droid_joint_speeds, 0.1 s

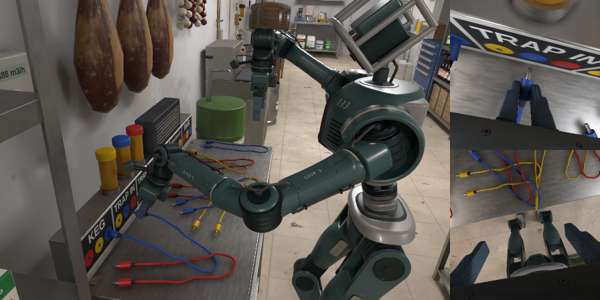R joints 118 19 -85 101 -61 98 -94, 352 -15 320, 0 0 -100, 0 -100 0, 110. L joints 67 33 -66 73 54 -75 36, 645 228 65, 41 0 -91, 0 -100 0, 16. Torso joints 439. Base. Camera 273 1003 647, 16 -90 -42, -98 -19 3

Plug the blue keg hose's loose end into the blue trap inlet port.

[0.00, 0.00, 0.00, 0.00, 0.00, 0.00, 0.00, 0.00, 0.07, -0.14, 0.01, -0.25, 0.01, 0.02, -0.11, 1.00, 0.000, 0.000, 0.000, 0.00]
